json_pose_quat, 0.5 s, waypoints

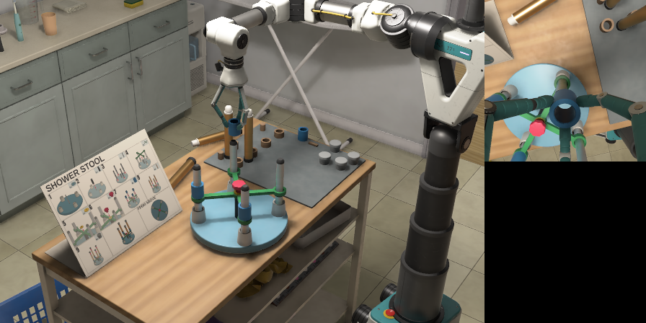R 424 -515 299, 0 1 -100, -82 58 1, 32, tips 0 -23 198, 19 12 198, -19 11 199. Base. Camera 1709 920 1383, -57 -62 -54, -74 68 0
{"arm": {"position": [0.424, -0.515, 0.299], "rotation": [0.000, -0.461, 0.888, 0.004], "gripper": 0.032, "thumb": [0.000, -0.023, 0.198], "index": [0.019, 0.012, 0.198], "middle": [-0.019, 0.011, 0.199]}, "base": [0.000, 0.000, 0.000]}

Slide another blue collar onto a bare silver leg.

{"arm": {"position": [0.432, -0.512, 0.289], "rotation": [0.001, -0.461, 0.887, 0.002], "gripper": 0.017, "thumb": [0.000, -0.004, 0.193], "index": [-0.008, -0.005, 0.187], "middle": [0.009, -0.004, 0.187]}}
